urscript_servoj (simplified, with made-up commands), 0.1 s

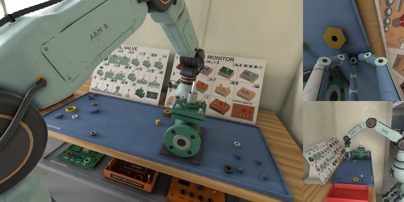R joints 15 45 75 3 53 36, 571 -157 884, 0 0 -100, 61 -79 0, 29, tips 0 -23 147, 19 11 146, -19 11 147. Torso joints 270. Base. Camera -106 -242 1238, 86 30 -41, 36 -93 6
servoj([0.2606, 0.7781, 1.3011, 0.0462, 0.9269, 0.6271])
rq_move(203)
set_thumb([0.000, -0.023, 0.147])
set_index([0.019, 0.011, 0.146])
set_middle([-0.019, 0.011, 0.147])
set_torso([0.270])
set_base([0.000, 0.000, 0.0000])

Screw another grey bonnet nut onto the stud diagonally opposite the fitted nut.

servoj([0.2607, 0.7786, 1.3022, 0.0462, 0.9240, 0.6266])
rq_move(204)
set_middle([-0.020, 0.011, 0.147])
